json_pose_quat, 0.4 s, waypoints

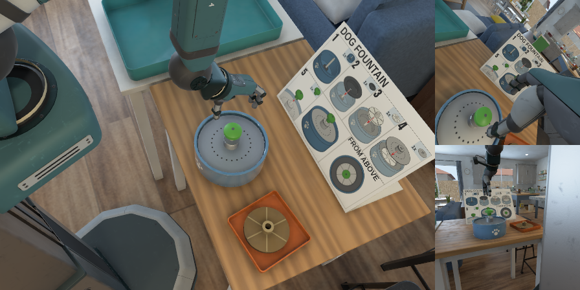R 435 -108 239, 0 0 -100, 95 -32 0, 80, tips 15 -1 125, 21 94 125, 4 94 125. Base. Camera 55 -404 921, 36 32 -88, 71 -70 3
{"arm": {"position": [0.435, -0.108, 0.239], "rotation": [0.001, 0.811, 0.585, 0.001], "gripper": 0.080, "thumb": [0.015, -0.001, 0.125], "index": [0.021, 0.094, 0.125], "middle": [0.004, 0.094, 0.125]}, "base": [0.000, 0.000, 0.000]}

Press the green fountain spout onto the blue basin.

{"arm": {"position": [0.434, -0.108, 0.263], "rotation": [0.000, 0.812, 0.584, -0.001], "index": [0.021, 0.095, 0.125], "middle": [0.004, 0.094, 0.126]}}
